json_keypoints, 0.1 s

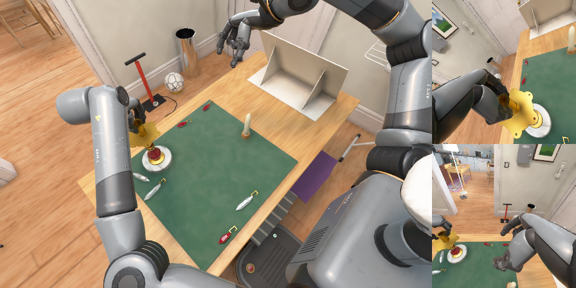R 574 -134 421, 12 47 -88, 93 -37 -8, 33, tips 17 13 123, 27 80 125, 6 44 75, -13 40 67. L 712 139 254, 0 0 -100, -59 81 -1, 23, tips 16 -24 123, 25 -63 125, 6 -63 125, -13 -42 57. Camera 240 243 762, 39 -37 -84, -72 -70 -3
{"right": {"points": [560.1, -190.6, 525.8, 549.5, -124.6, 422.7, 598.5, -144.1, 418.7], "thumb": [16.8, 12.6, 123.2], "index": [26.6, 80.2, 125.2], "middle": [5.6, 43.8, 74.6], "ring": [-13.1, 40.2, 66.5]}, "left": {"points": [711.3, 139.5, 373.8, 699.1, 156.3, 253.7, 724.5, 121.7, 253.9], "thumb": [16.3, -23.6, 123.4], "index": [25.0, -63.5, 124.9], "middle": [5.6, -62.7, 124.7], "ring": [-13.5, -42.2, 57.2]}}

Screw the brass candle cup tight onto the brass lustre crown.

{"right": {"points": [559.4, -190.5, 526.2, 548.7, -124.5, 423.1, 597.8, -144.0, 419.1], "thumb": [16.8, 12.3, 123.3], "index": [26.3, 80.4, 125.2], "middle": [5.6, 43.9, 74.3], "ring": [-13.3, 40.2, 66.1]}, "left": {"points": [710.4, 138.0, 373.7, 704.2, 150.0, 253.6, 717.4, 125.0, 253.8], "thumb": [17.7, -39.3, 119.6], "index": [24.0, -53.7, 121.9], "middle": [5.6, -54.7, 121.6], "ring": [-13.2, -41.4, 57.6]}}
